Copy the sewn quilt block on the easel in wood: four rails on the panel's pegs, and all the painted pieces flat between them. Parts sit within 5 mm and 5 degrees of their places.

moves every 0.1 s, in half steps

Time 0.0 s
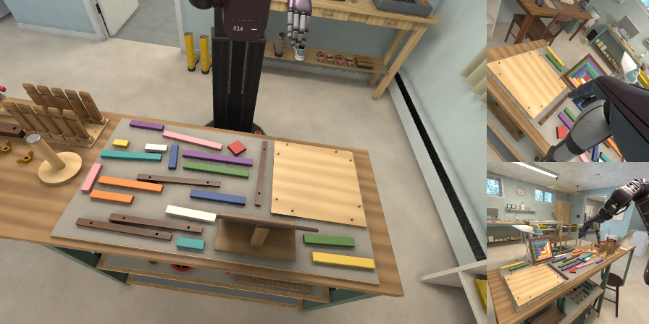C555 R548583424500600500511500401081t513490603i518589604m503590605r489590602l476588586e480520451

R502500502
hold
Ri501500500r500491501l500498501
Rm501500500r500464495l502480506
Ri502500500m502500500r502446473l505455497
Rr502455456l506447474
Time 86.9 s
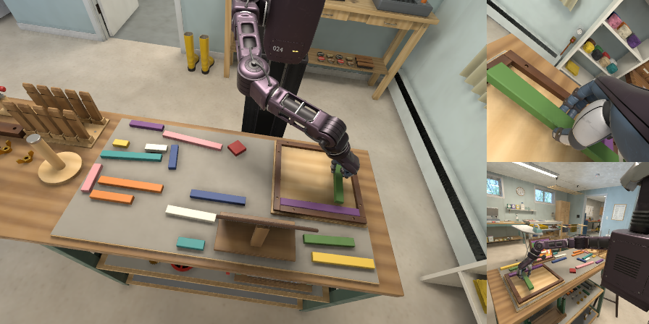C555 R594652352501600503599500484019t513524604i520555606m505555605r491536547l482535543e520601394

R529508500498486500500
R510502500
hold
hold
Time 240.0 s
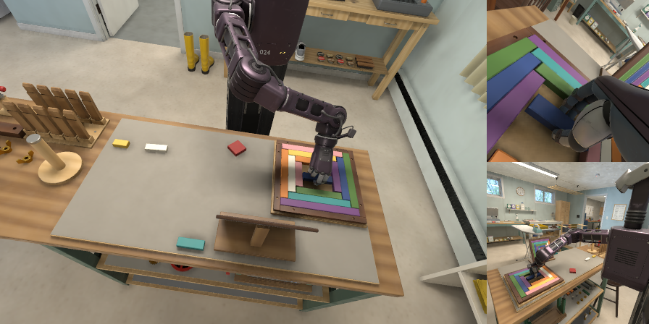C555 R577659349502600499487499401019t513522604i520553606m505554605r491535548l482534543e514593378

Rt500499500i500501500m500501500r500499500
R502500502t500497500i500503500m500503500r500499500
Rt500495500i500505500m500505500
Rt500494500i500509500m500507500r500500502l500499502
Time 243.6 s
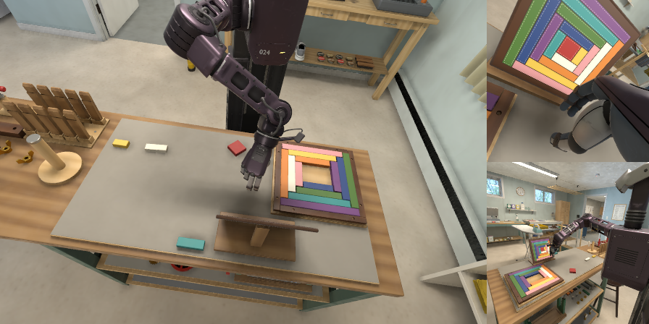C555 R522643333501600500459500409032t512517605i520561606m505562605r492534556l482533550e479567378

R371488462508500496500
R375494450506492498500e401522534
R385502432504484500500e423532529
R399514420502478500500e452540517
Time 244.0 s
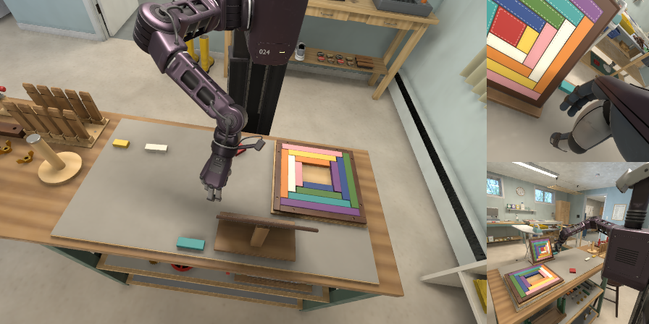C555 R498643322502600505465505406032t512517605i520561606m505562605r492534556l482533550e460571385

R418528405498474502500e486542502
R432538395494470502500e514546488
R452542397492472504500
R468540409492476502500
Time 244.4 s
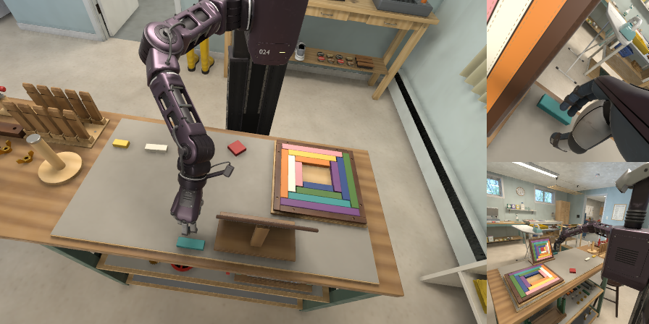C555 R484650302501600503483503402032t512517605i520561606m505562605r492534556l482533550e461580383

R483532434494482502500
R493522458494488500500
R500512480
hold
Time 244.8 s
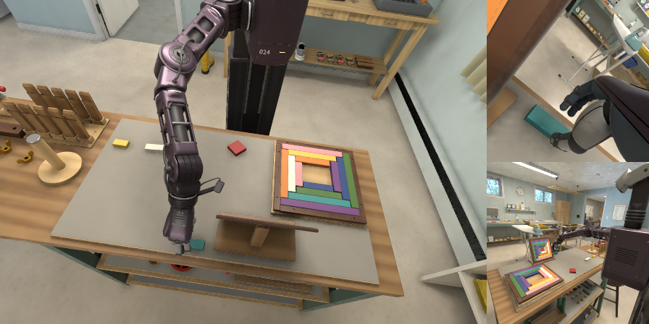C555 R482655294501600500490500401032t512517605i520561606m505562605r492534556l482533550e468589380

hold
R504498502
hold
R506504500500500502500
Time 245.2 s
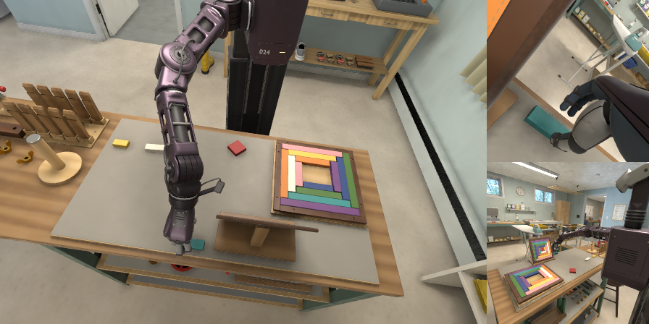C555 R482655294500600500490500401032t512517605i520561606m505562605r492534556l482533550e468589380

R508518500
R508528500
R504530500
R502524502
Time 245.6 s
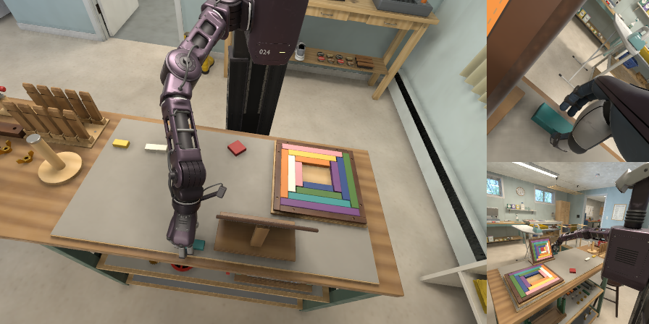C555 R483660294500600500490500401032t512517605i520561606m505562605r492534556l482533550e471593379

R502516502
R502508502
R502502502
hold
Rt500505500i500493500m500495500
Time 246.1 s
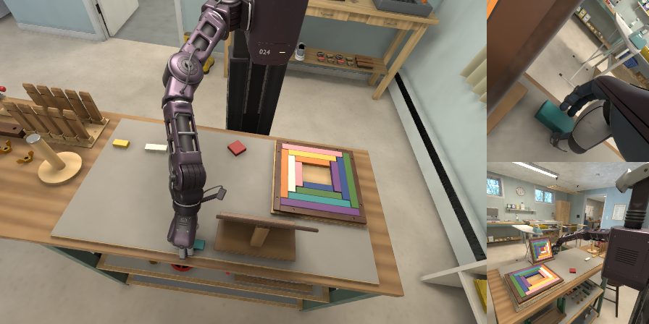C555 R483662294500600500490500401032t512517605i520561606m505562605r492534556l482533550e472595379

hold
Rt500505500i500492500m500495500
Rt500505500i500492499m500494500
Rt500499500i499498499m500495500
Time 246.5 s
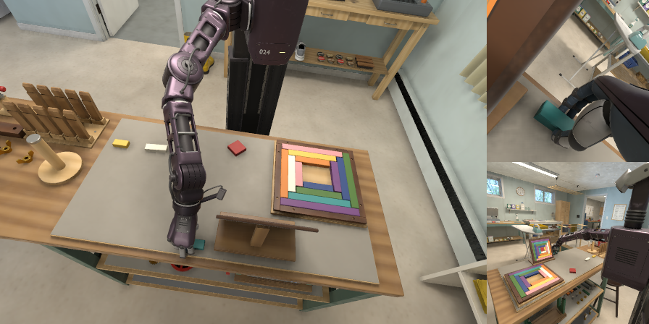C555 R483662294500600500490500401022t512521605i521554606m505556606r492534556l482533550e472595379

Rm500494500
Rt501506499i499495499m500498499
Rt502515497i499492499m500497498r500500498l500500499
Rt502522494i499489497m500495497l500500498
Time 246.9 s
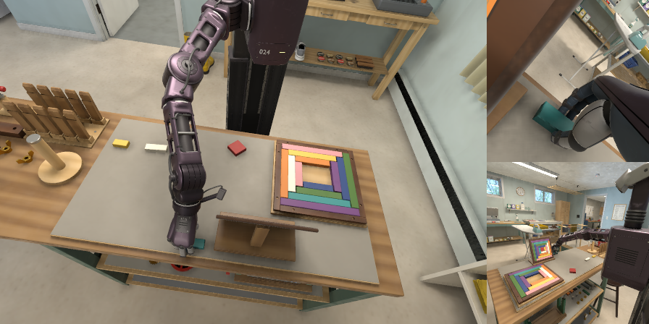C555 R483662294500600500490500401020t512520605i520552606m505554606r492534555l482533550e472594379

Rm500493496r500500497
R502496502t502521494i498488496m500491497l501500498
R502484502r500500498l501500498
R502468502r500500498
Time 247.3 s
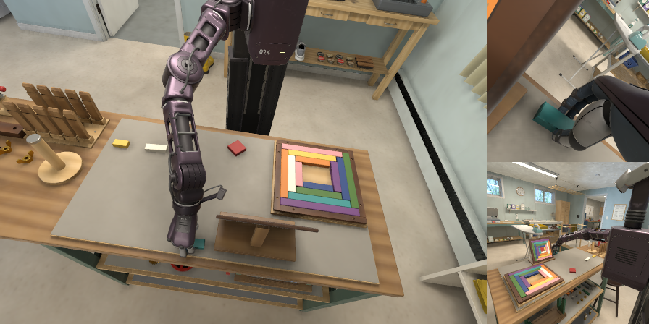C555 R483661294500600500490500401019t512522605i521552606m506554606r492534553l483533547e472594379

R506450506i498488496m499491496r500500498l500500498
R510446508
R510460508t503520494r500500498l500500498
R506482504
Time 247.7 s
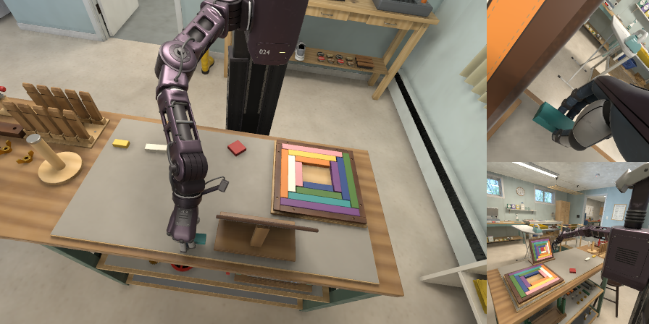C555 R484652295500600500490500401019t512522605i521552606m505553605r492534551l482533545e468588380

hold
R502498502m500492497r500501498l500501499
hold
hold
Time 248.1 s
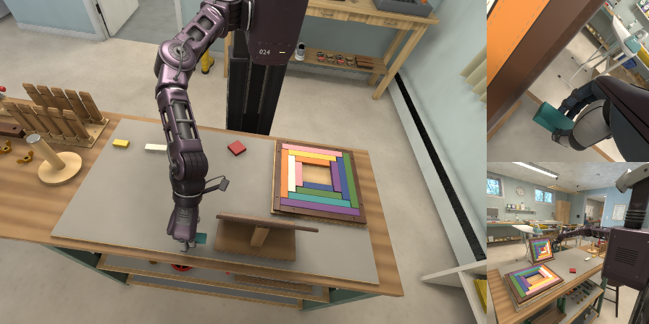C555 R484652295500600500490500401019t512522605i521552606m506553606r492534548l482534544e468587380

B500502496
Rt504521494i497488496r500501499l500501499 B500507485
B500515469
B501523453
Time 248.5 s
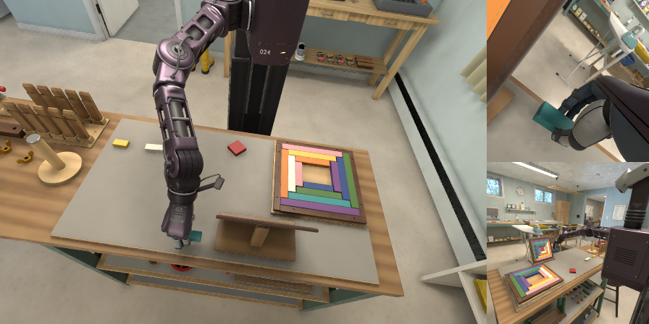C555 R479652297500600500486500401019t513522605i520552606m506553606r492535548l482535543e467587383

B501530440
B502533431
B502535426
B502535426
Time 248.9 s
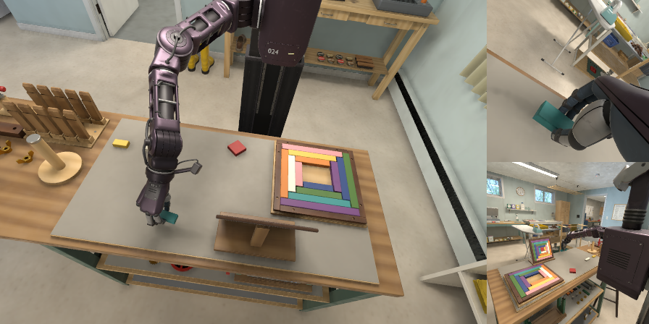C555 R461652311500600500468500405019t513522605i520552606m506553606r492535547l482535543e464587397

B502534429
B502530438
B501524450
B500516466
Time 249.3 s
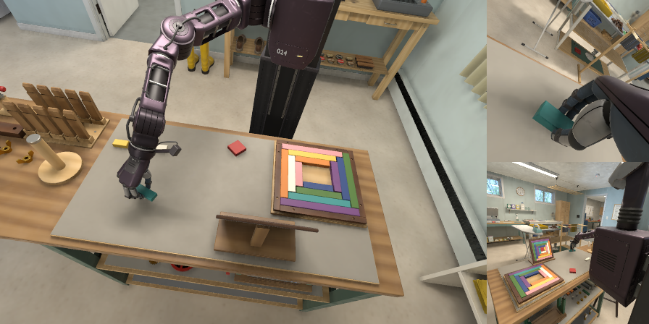C555 R445652327500600500451500413019t513522605i520552606m506553606r492535547l482535543e464587411

B500508482
hold
hold
Rt502520493i498487495r499501499
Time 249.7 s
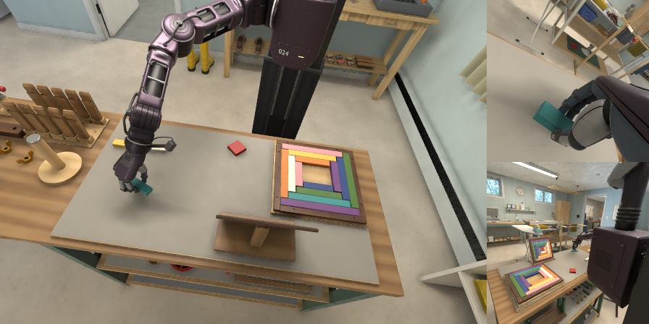C555 R442652330500600500448500414019t513522605i520552606m506553606r492535547l482535543e464588414

hold
hold
hold
hold
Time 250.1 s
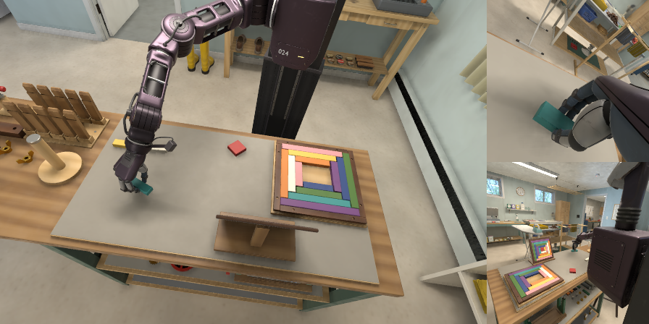C555 R442652330500600500449500414019t513522605i520552606m506553605r491536547l482535543e464587414

R532494508500488500500
R565488513500474500500
R599482519500462500500
R617484522499454498500
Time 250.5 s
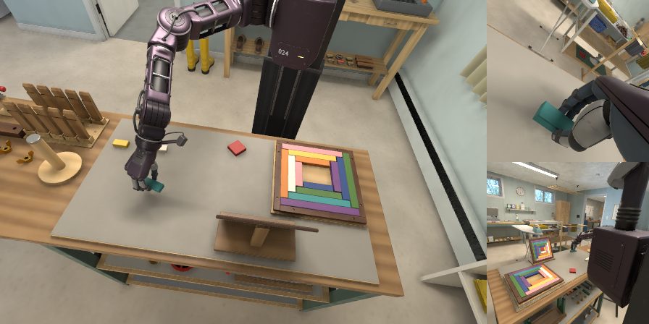C555 R452650332500600500461500408018t513522605i520552606m506553605r491536547l482535543e460584417

R631488524499448498500e486478517
R631492524499446498500e494480507
R634494525501446497500e502482499
R631496524501448497500
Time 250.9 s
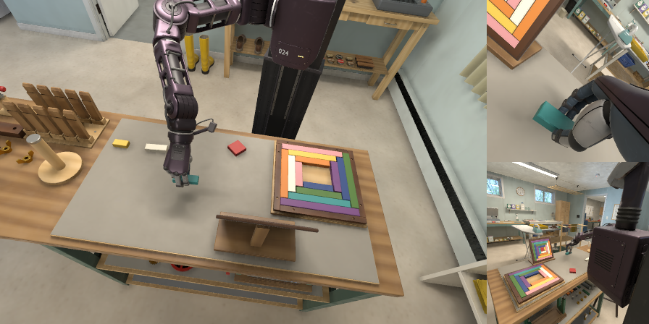C555 R478649336500600499496499400018t513522605i520552606m506553605r491536547l482535543e459580419

R634500525501446497500
R631498524501446497500
R633500523501446497500
R631500524501448497500e533498466
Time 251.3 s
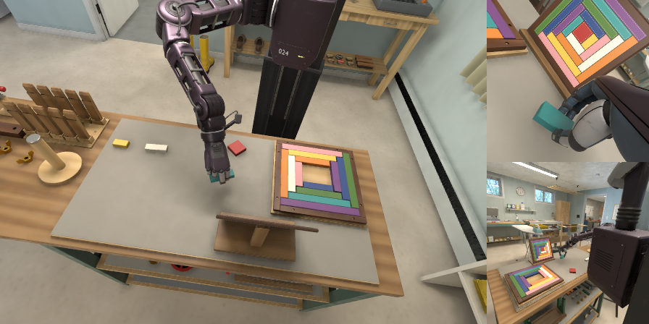C555 R503648341502600500532500405018t513522605i520552606m506553605r491536547l482535543e462580415

R633502523501448497500e541498460
R631500524502448499500
R633500523500448500500
R631500524500448500500
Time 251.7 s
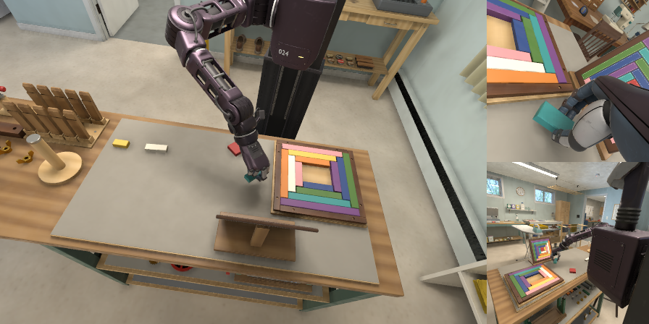C555 R529649345502600502563500422018t513522605i520552606m506553605r491536547l482535543e471580407

R631502524501448497500
R631502524501446497500e570524455
R631506524500446500500
R629508523498448501500
